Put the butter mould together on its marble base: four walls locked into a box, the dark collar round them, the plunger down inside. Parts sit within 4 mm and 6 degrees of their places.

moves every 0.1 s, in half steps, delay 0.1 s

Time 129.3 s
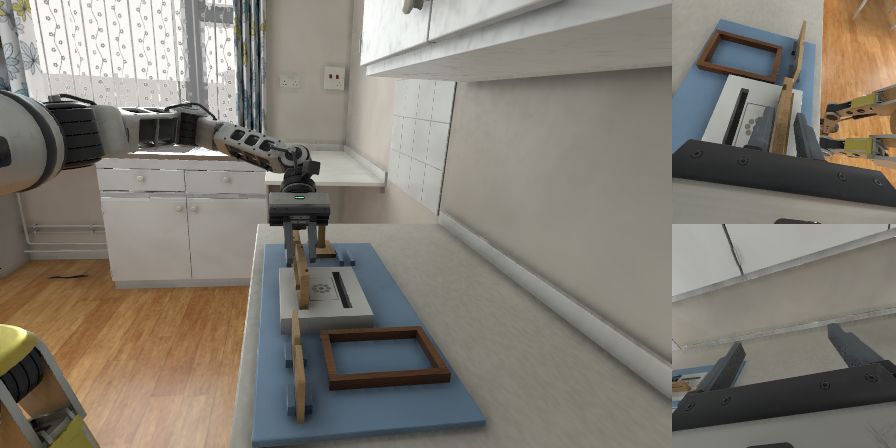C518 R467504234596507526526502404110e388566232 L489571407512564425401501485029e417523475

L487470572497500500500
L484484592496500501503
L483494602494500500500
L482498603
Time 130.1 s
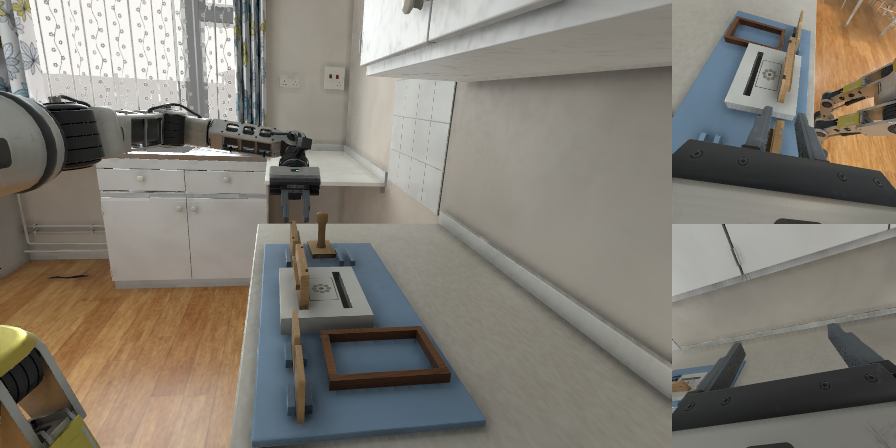C518 R467504234596507526526502404110e388566231 L482565449513559420401500484032e405525477

L489500568
L494500542499502501500
L497500520
L500502506500500500500
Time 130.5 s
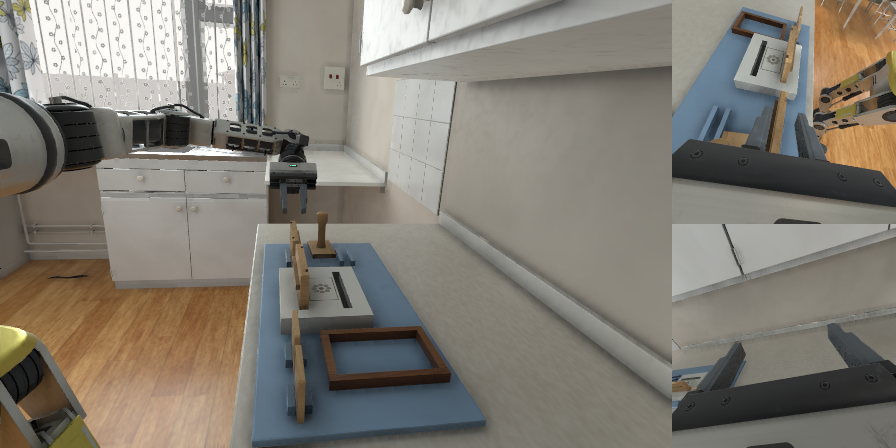C518 R467504234596507526526502404110e388566231 L480565460512558419401500485032e407524477

L500502500
hold
hold
L501506499
L500514497
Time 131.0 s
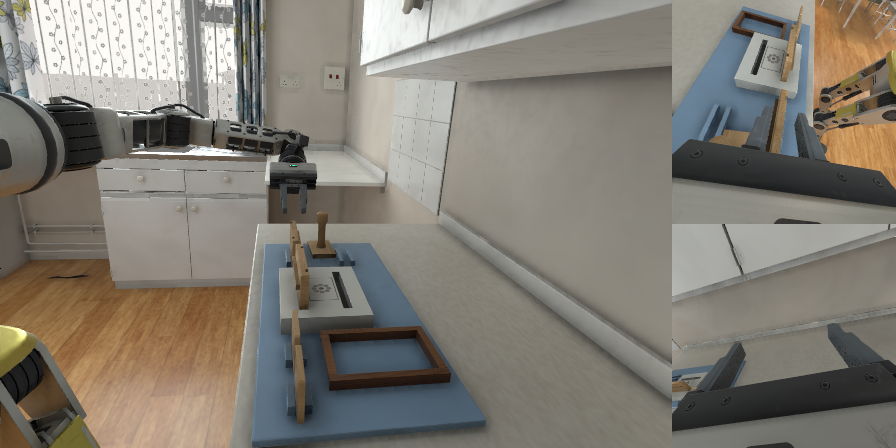C518 R467504234596507526526502404110e388566231 L480566460512558419401500485032e407524477

L500528494
L501540493
L503544492
L501542493
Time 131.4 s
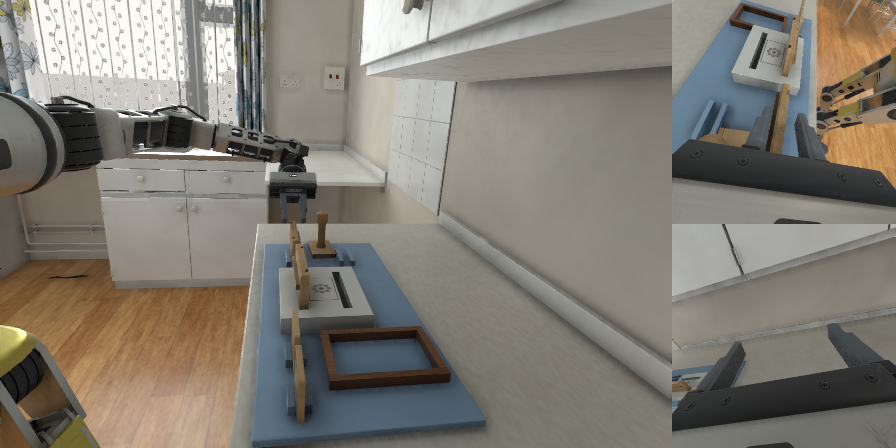C518 R467504234596507526526502404110e388566231 L480573458512558419401500485032e408525477

L500532494
L500520497
L499510499
hold
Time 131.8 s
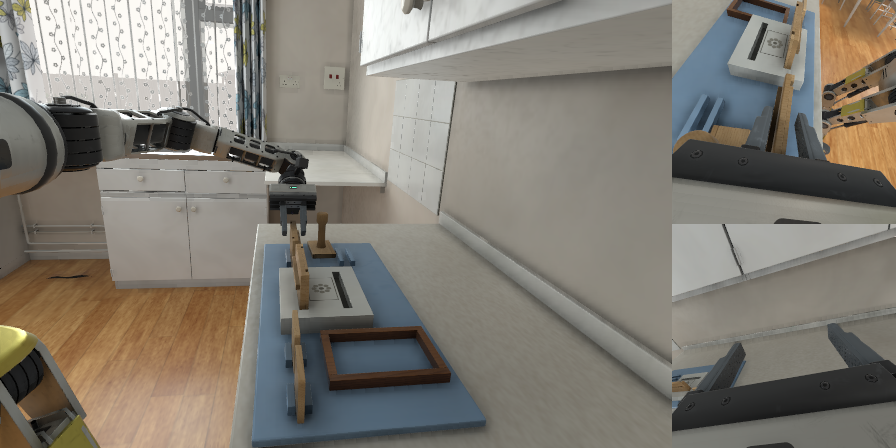C518 R467504234596507526526502404110e388566231 L480578457512558419401500485032e409525477

L500500500
L500500500500500500469
hold
L500500500
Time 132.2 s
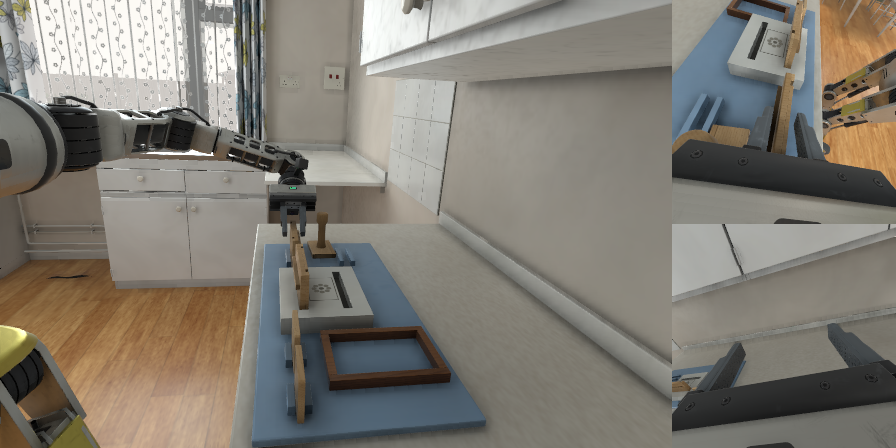C518 R467504234596507526526502404110e388566231 L480578457512558419401500485015e409525477

hold
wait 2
L500490500
L500476500
L500454500
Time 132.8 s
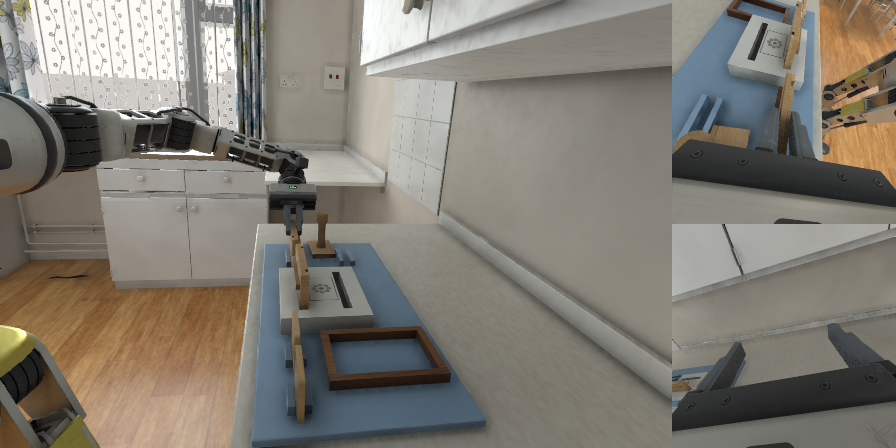C518 R467504234596507526526502404110e388566231 L480576457512558420401500485014e409525477

L501438499
L504426493
L510422482
L523430463
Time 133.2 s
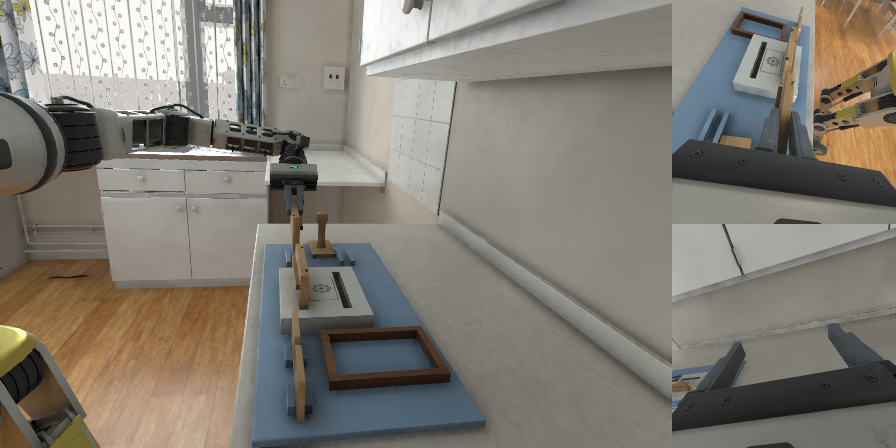C518 R467504234596507526526502404110e388566231 L481563456512558420401500485014e406524477

L535442442497500500500
L544464425496500499500
L548482418496500499500
L550500417
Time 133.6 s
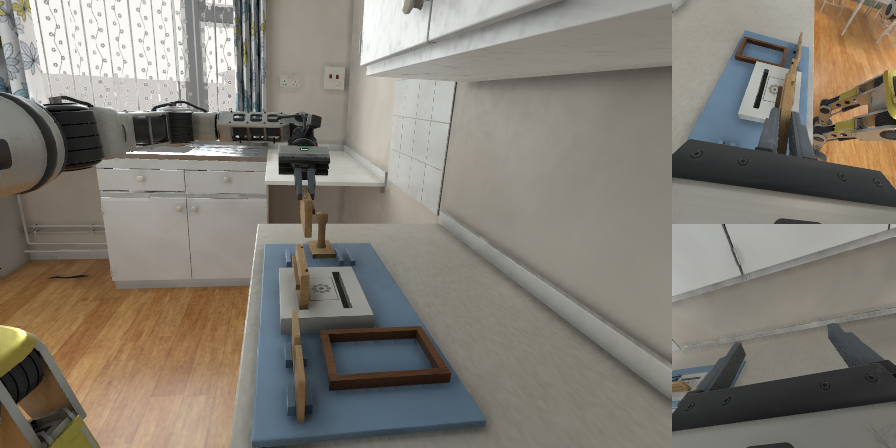C518 R467504234596507526526502404110e388566231 L490553441512557419401500485014e412523476

L550514417497500500500
L548532418
Re500500500 L547546422497500500500e548498486
L544556428e551500483
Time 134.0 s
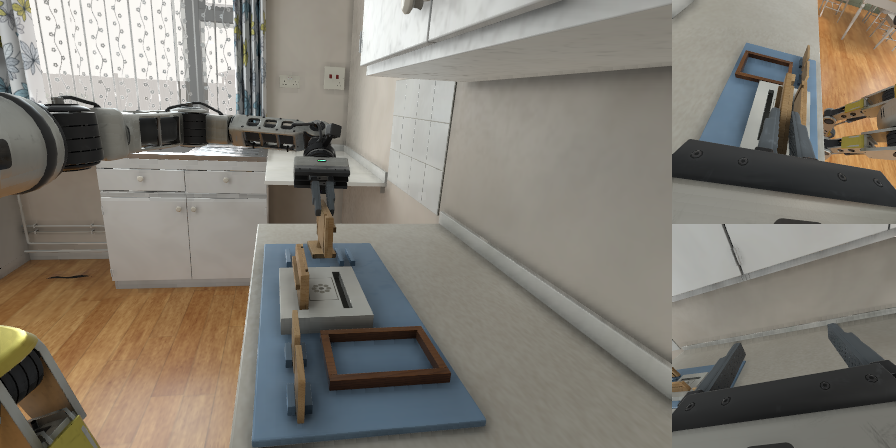C518 R467504234596507526526502404110e388566231 L500559423512555418401499485014e422523474

L540554435497498497500e548506480
L528544452e537510483
L518528470499500499500e525506489
L510514487500500500500
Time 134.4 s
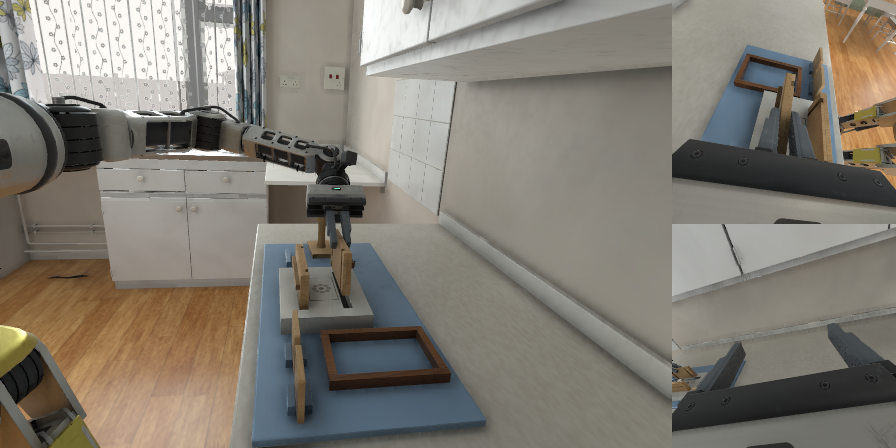C518 R467504234596507526526502404110e388566231 L507568412512554417401500485014e430524470

hold
hold
L499500501
hold
L500504500
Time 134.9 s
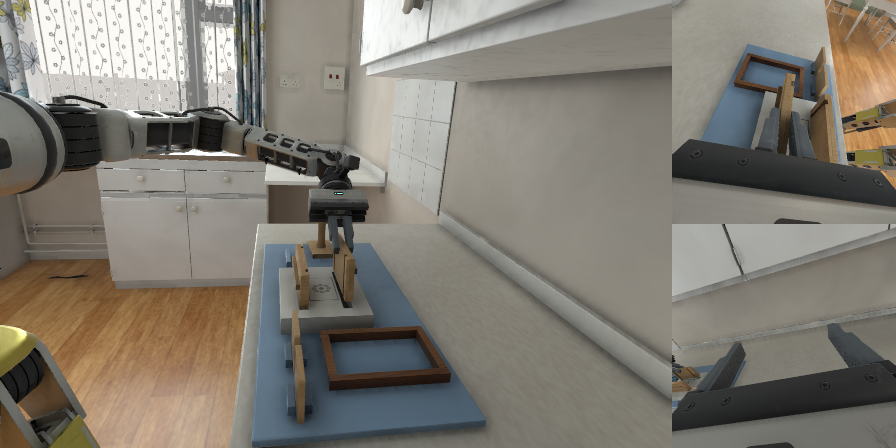C518 R467504234596507526526502404110e388566231 L507569411512554417401500485014e431524470

L500508500499500501500
L500510500
L500510500
L500508500
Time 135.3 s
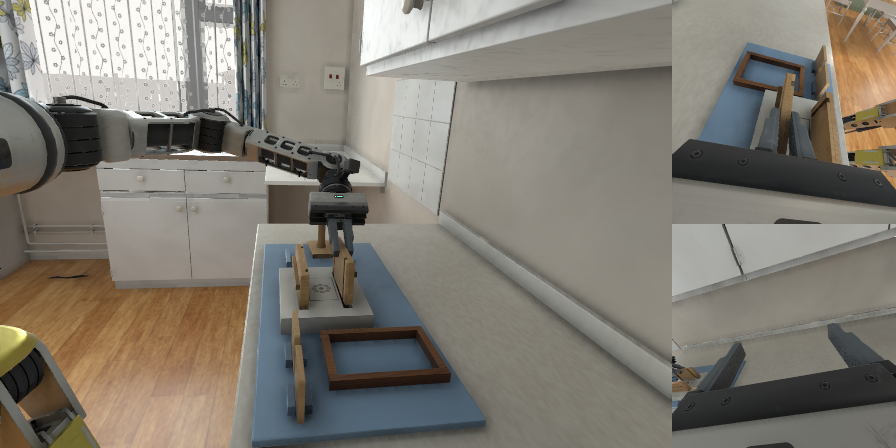C518 R467504234596507526526502404110e388566231 L507571411512554417401499485014e431525470

L500504503
L499502504
L499500504503500500500
L500502500504500501500
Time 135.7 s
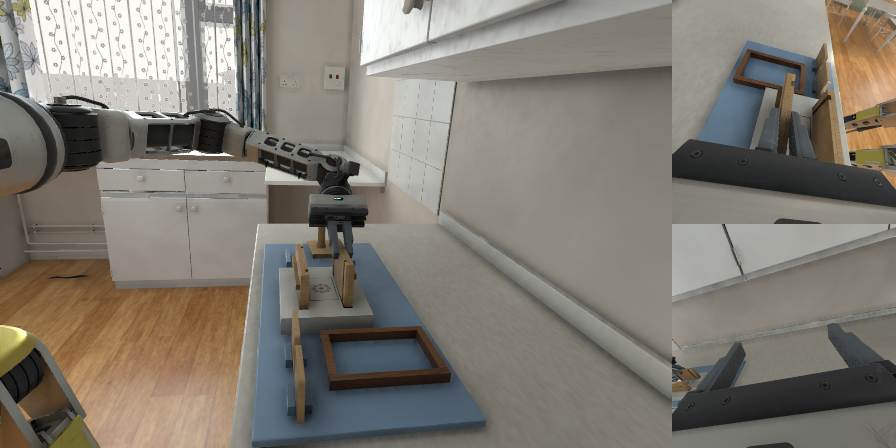C518 R467504234596507526526502404110e388566231 L507571412512554417401499485014e431525470

L501506499507500501500
L500510497507500501500
L500514497506500500500
L500514497
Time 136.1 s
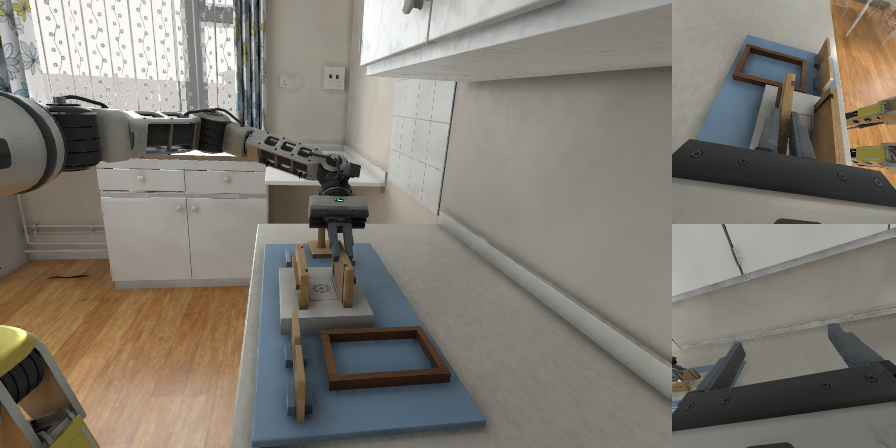C518 R467504234596507526526502404110e388566231 L507573411512558419401499485014e432525469

L499512499
L500506500
hold
hold
L500506500501500501515
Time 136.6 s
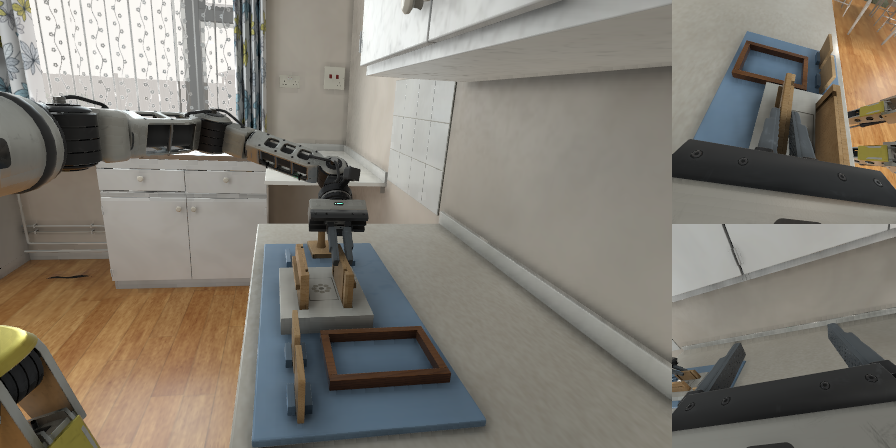C518 R467504234596507526526502404110e388566231 L507574411512558419401499485014e432525469

hold
hold
hold
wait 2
L500490500
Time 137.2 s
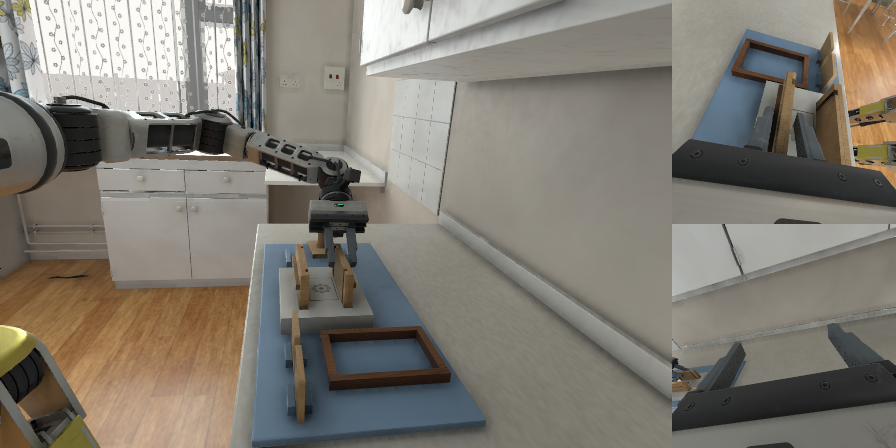C518 R467504234596507526526502404110e388566231 L507575411511559420401499485029e432525469

L499478496
L494462483501500499500
L487452467506500500500
L479460445510500501500
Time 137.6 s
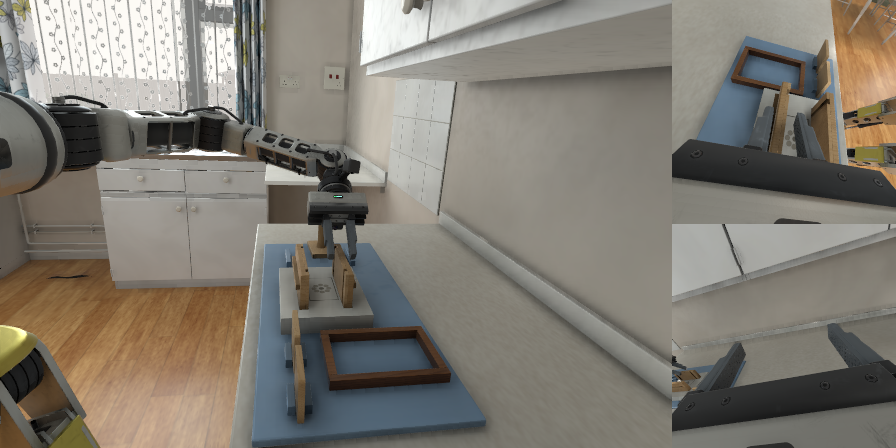C518 R467504234596507526526502404110e388566231 L506568407512560421401499485029e431523470

L473476428513500501500
L469492415513500501500e508480494
L467500411514500503500
L467502411514500503500
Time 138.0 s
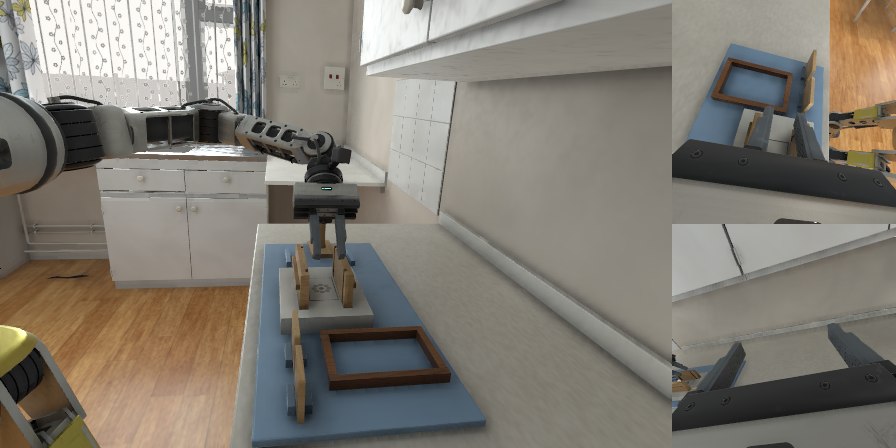C518 R467504234596507526526502404110e388566231 L499565390511568427401499485029e433519469

L466504412514500503500
L467510417513500501500
L472518424513500501500e541476470
L479520445508500500500e534478472
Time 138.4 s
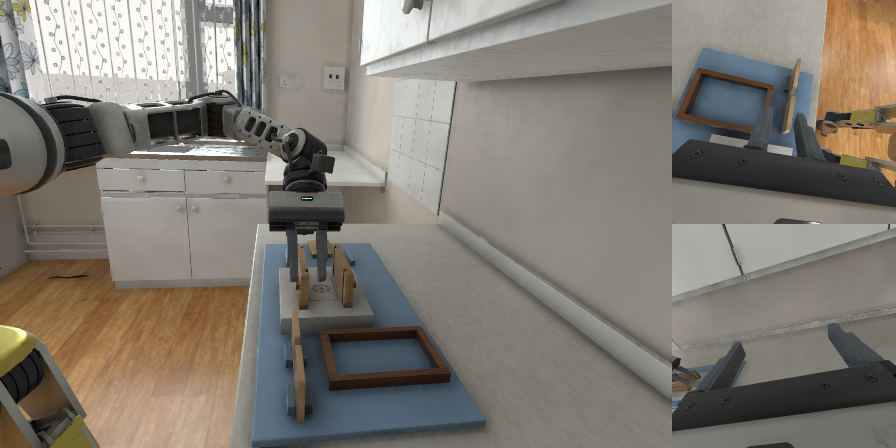C518 R467504234596507526526502404110e388566231 L492567372510575435401500485029e441515463

L486518466506500500500
L493510484
hold
hold
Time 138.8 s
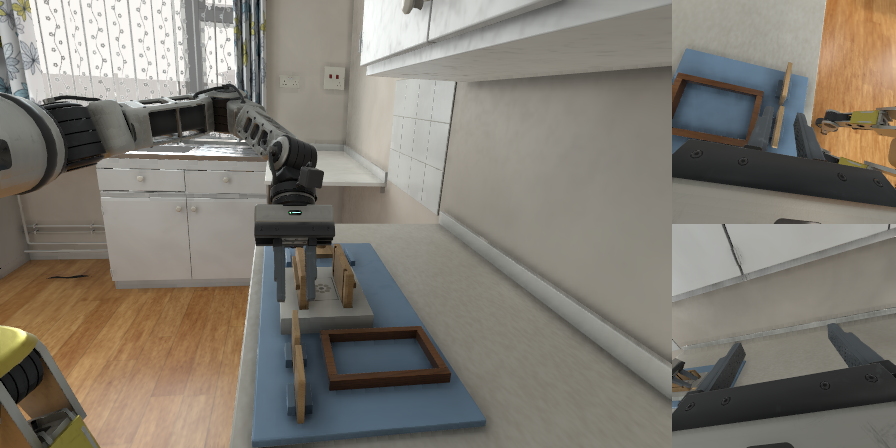C518 R467504234596507526526502404110e388566231 L490570368510577437401500485029e444513460

hold
L501506499
L501514499
L500530497
L500542494
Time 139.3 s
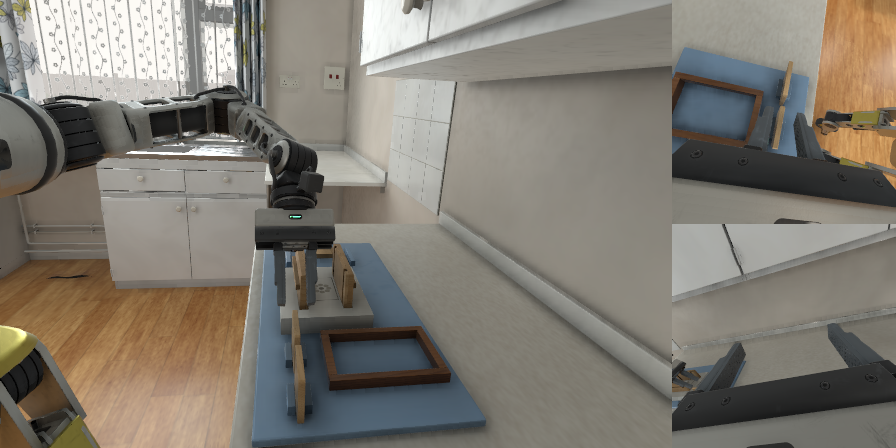C518 R467504234596507526526502404110e388566231 L491573367510577437401500485029e445514460

L501546493
L501544493
L501532496
L501520499
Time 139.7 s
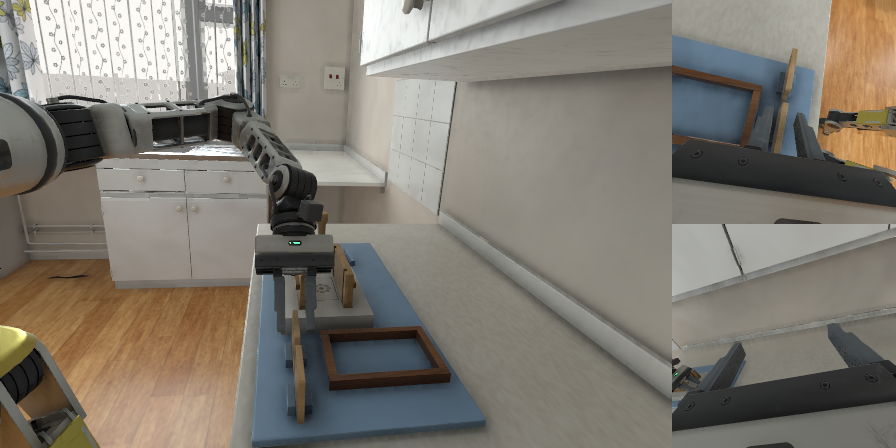C518 R467504234596507526526502404110e388566231 L491582366510577437401500485029e448517458

L500510500
hold
hold
L500500500500500500472
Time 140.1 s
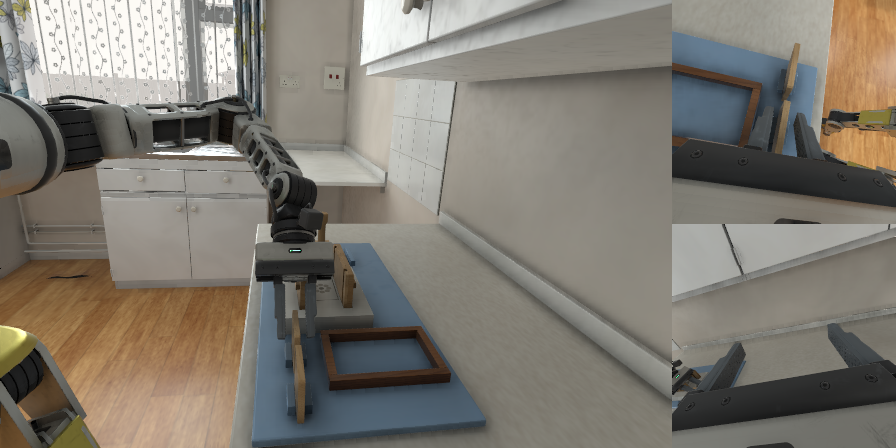C518 R467504234596507526526502404110e388566231 L491583366510577437401500485029e448518458

hold
hold
hold
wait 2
L500486500
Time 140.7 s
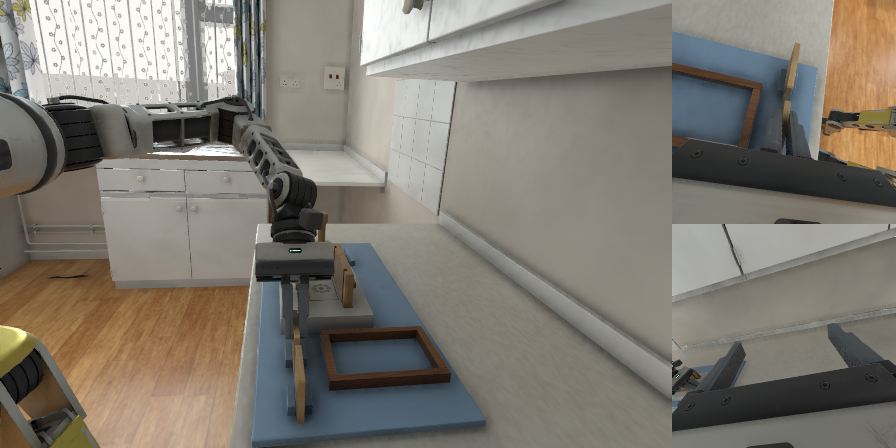C518 R467504234596507526526502404110e388566231 L491583366510577437401500485007e448518458

L500472500
L500448500
L500430503500498500500
L501418510500492500500e480464508
